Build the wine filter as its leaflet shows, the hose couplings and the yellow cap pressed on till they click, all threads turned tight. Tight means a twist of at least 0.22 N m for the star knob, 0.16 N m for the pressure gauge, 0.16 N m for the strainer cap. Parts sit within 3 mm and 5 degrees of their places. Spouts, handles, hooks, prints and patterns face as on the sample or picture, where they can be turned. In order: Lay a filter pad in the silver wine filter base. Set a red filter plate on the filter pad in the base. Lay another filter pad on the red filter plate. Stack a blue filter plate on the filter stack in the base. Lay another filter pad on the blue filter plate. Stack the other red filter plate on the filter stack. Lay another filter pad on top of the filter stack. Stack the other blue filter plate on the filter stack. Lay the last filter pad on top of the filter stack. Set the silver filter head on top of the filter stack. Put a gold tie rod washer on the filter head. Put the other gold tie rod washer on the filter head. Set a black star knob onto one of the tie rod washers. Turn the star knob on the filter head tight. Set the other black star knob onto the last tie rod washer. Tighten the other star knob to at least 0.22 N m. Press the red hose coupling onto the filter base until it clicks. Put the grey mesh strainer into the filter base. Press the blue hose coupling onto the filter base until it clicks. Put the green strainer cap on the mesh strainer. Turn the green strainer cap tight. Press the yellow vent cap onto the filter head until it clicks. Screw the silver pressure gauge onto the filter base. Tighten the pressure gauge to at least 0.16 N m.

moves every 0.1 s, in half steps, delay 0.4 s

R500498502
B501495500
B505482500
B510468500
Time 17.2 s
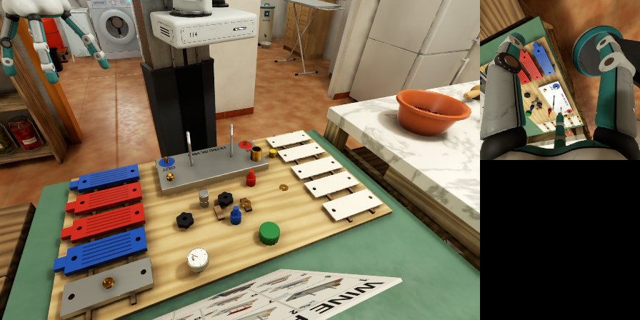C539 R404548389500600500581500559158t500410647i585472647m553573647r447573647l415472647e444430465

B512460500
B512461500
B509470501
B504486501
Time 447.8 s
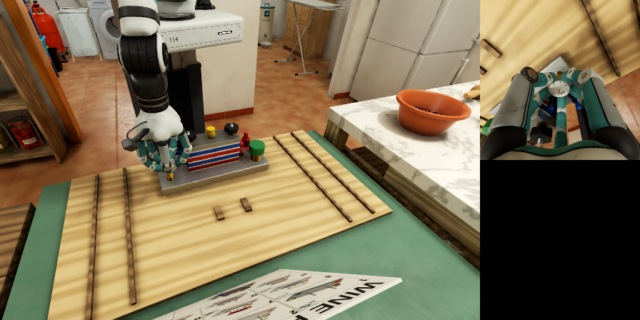C539 R458599367500600500466500594032t500477646i520491646m516517646r488523646l475495646e453448417

R500498502500492500500i501500500m501500500
R498500502500490500500t500499500m500500499r500500499l500499500
R498500502498490500500i501500500m500501500r499501500l499499500
R498498502498486500500t500494500i505498500m502504500r497503500l495498500
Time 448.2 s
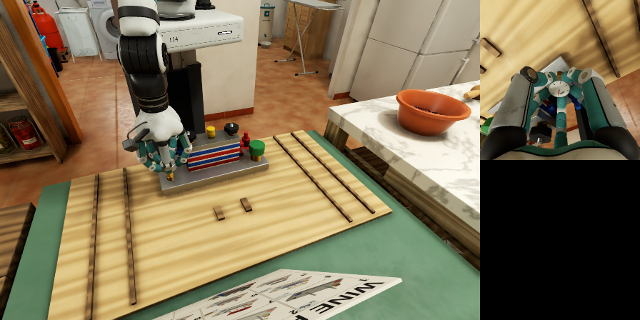C539 R458599367500600500464500593035t500476646i521490647m517518646r487524647l473495647e453448417

R500498502500476500500t500494500i509499499m503507500r495503500l495496499
R500498502500474500500i507500500m501505500r496501500l497497500
R500500502500478500500i504501500r497499500l501498500
R498498502500486500500
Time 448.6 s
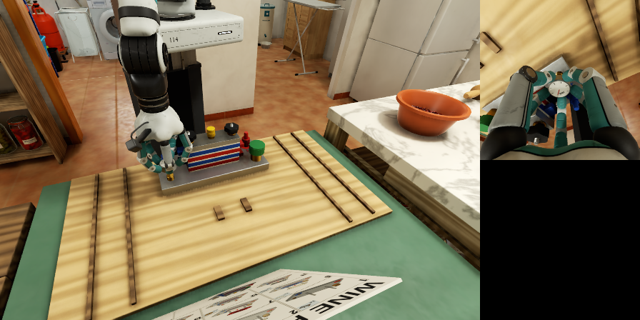C539 R458599367500600500457500590038t500474646i522490647m518519646r486525647l472494647e453448417

R498498500500494500500m499501501
Rl501499500
hold
hold
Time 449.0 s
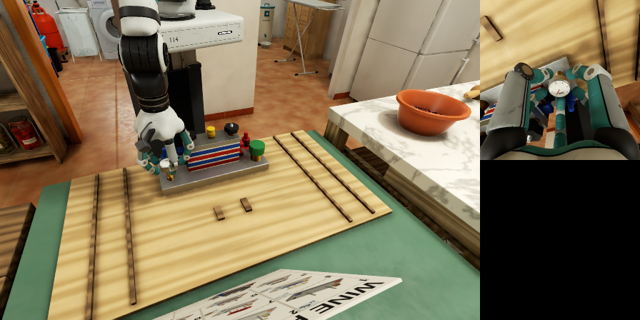C539 R458599367500600500442500582047t500469646i529490647m519524646r482526647l469491646e453448418

Rt500503500i497502500m498497500r502497500l503501500
Rt500504500i496502500m497495500r503496500l504502500
Rt500504500i495502500m497495500r503496500l504502500
Rt500504500i495501500m496495500r503495500l504502500
Rt500504500i495501500m496495500r500499500l500499500
Rt500504500i495502500m499499499l499500500
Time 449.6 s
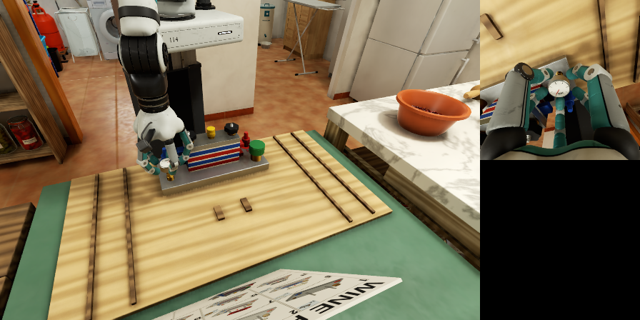C539 R458599367500600500441500581046t500469646i529490647m518525647r482525647l471490646e453448417

Rt500500501i495502500
Rt500501499i498501499m497496498r502497498l503501499
Rt500507497i491503495m492489495r508489495l511503496
Rt500512494i484505490m488483490r512484491l518506491
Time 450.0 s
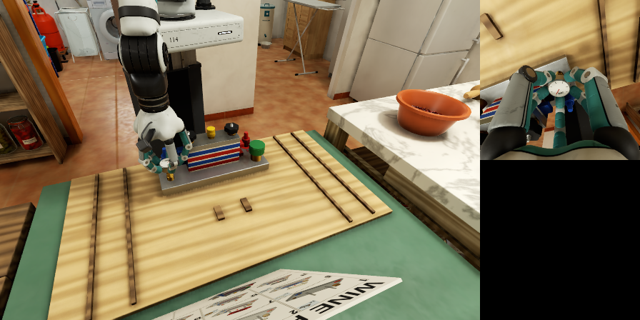C539 R458599367500600500441500581036t500474646i523492647m515520648r484523647l474491647e453448417

Rt500515492i480507487m485480487r514481488l521507488
R500498502t500512494i483506491m487484490r512484491l518506491
R500498502500510500500t500509496i487504493m489487492r510487493l514505494
R500498502500524500500
R500498502500534500500t500511494i485506491m487485490r510485491l516505492
R500498502500540500500t500513494i483508490m484484489r510482490l519504491
R500498502500532498500t500514493i482510489m482484487r509480489l521503490
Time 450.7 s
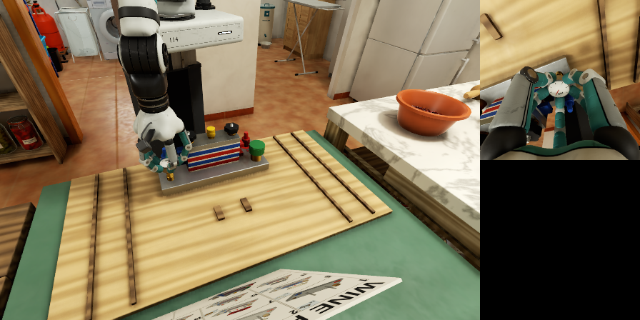C539 R458599367500600500441500581032t500477646i520493646m514518647r484521646l475492646e453448417

Ri483512489m481485487r507478489l522500489
Ri484514489m479486487l522497489
Ri484515489m479487487r505477489l523496489
Rt500513494i484513490m480486488r506479490l522498490
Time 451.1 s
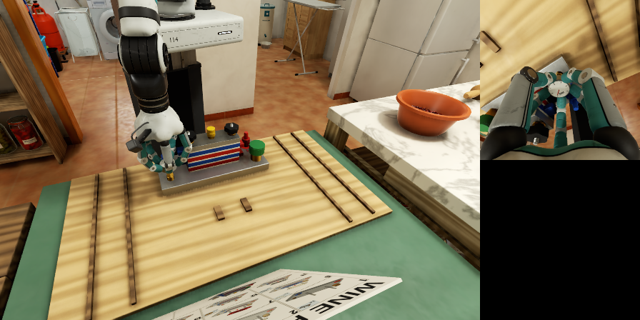C539 R458599367500600500458500591032t500477646i519491646m516516647r487523646l474495646e453448417

R500498502500498500500t500506497i492506496m491493495r503490496l510500496
R500498502500494500500t500499500i499500500m500499500r501500500l500501500
R500492502498490500500i501500500m500501500r500501500l499500500
R500482502498490500500m500501500
R500466502500492500500t500500499i500500499r499500499l500500499
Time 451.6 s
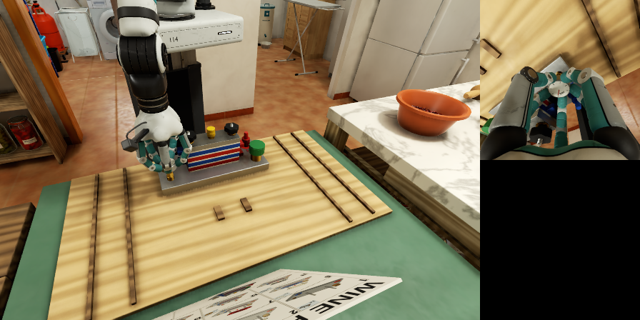C539 R458599367500600500466500594032t500477646i519490646m517515646r489523646l474496646e453448417

R500450502t500498500i501500500m500501500r499501500l499499500
R498452502t500494500i508499500m503507499r495503500l495496500
R498466502t500494501i509500501m502508500r495502501l496496501
R498482500m501507500r496500500l498496501
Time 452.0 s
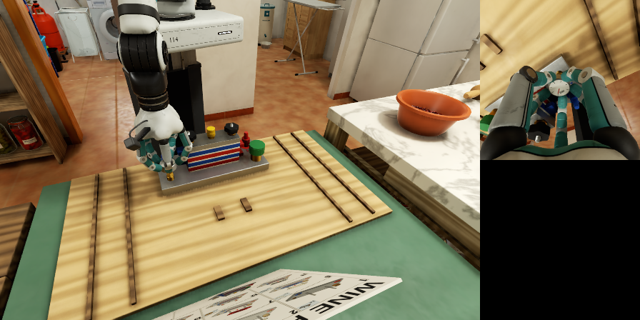C539 R458598367500600499460500592036t500475646i520489646m518517647r488525647l472496646e453447419

Ri504501500m499504500r497499500l501498500
Ri502501500
R500498502l501499500
Rt500499500
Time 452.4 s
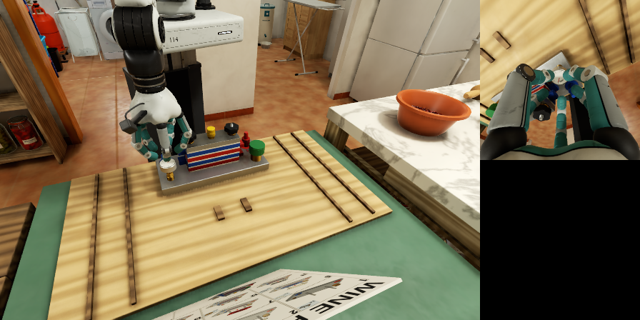C539 R458589367500600500458500591044t500471646i526489646m520522646r484527647l469493646e452442425

R498496502t500496500i504499500m502503500r498503500l497498500
R494494502t500492500i507498500m504506500r496506500l493498500
R482488503500502500500t500490500i510497500m506508500r494508500l490497500
R468478505t500489500i511497500m507509500r493509500l489497500
R450468508500504500500t500489500i511497500m507509500r493509500l489496500
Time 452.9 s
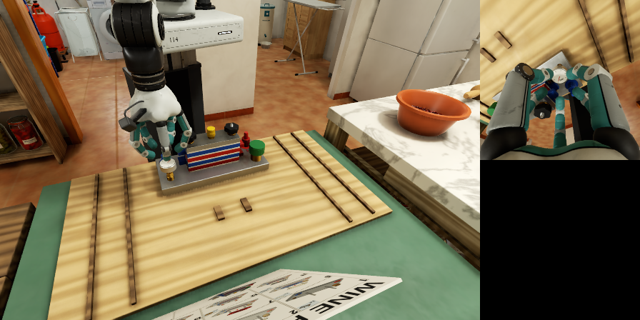C539 R458588367500600500458500591047t500469647i529490646m519525646r482526647l470490647e452442425

R432458509500506500500t500489500i511497500m507510500r493509500l489496500
R418452509500506500500t500490500i511496500m507510500r493509500l489496500
R412450509500506500500t500489500i511496500m507510500r493510500l489497500
R414450511500506500500t500489500i511496500m507509500r493510500l489497500
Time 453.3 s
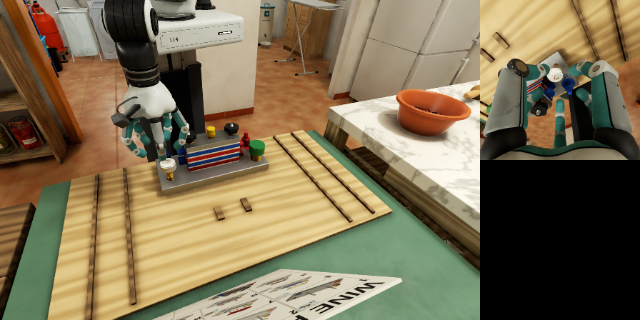C539 R454585367500600500459500591067t500458647i539487646m524533646r476533647l461487647e450440427

R416452511500506502500t500489500i511496500m507509500r493510500l489497500
R428462509500504502500t500492500i509497500m505507500l491497500
R444472506500504500500t500495500m503505500
R464482505r498502500
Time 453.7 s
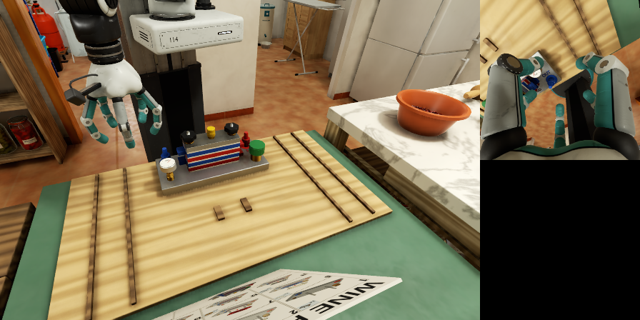C539 R440577369500600500463501593091t500446647i550484647m532543647r469543647l449483647e443435435

R482490503
R494496502502500502500
hold
R500500500
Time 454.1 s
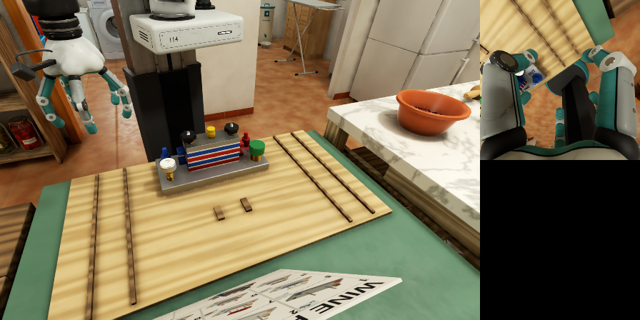C539 R422567371501600499467501594117t500433647i563479647m539554647r461554647l436480647e438432441

hold
hold
hold
hold
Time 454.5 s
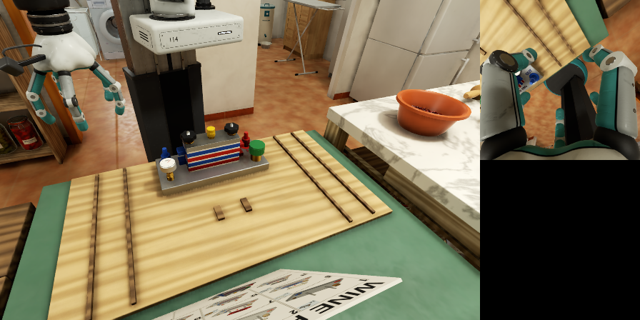C539 R419566371500600500467500594119t500432647i564479647m540555647r460555647l436479647e438432442

hold
hold
hold
hold
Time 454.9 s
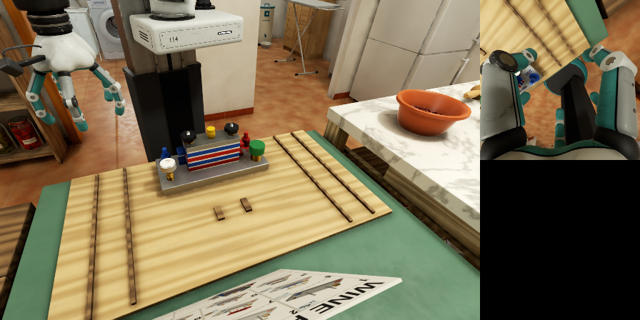C539 R419566371500600500467500594119t500432647i564479647m540555647r460555647l436479647e438432442

hold
hold
hold
hold
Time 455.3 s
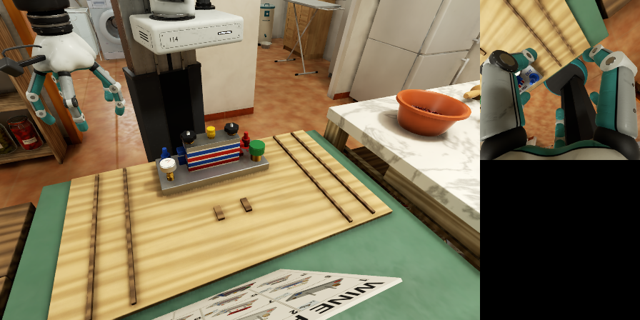C539 R419566371500600500467500594119t500432647i564479647m540555647r460555647l436479647e438432442

done
